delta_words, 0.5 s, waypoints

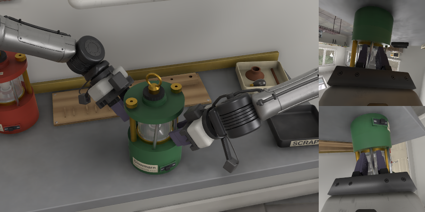R 47 679 693, -63 67 39, -53 0 -85, 24. L -72 679 771, 62 67 -41, 56 0 83, 24. Base. Camera 786, 0 65 76, 100 0 0

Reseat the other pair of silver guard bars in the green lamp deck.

R right 29 up 3 near 10 tipnear 4 ccw 2 tipright 3 open 6 L left 31 away 8 tipaway 4 cw 1 tipleft 1 open 6 B500500500
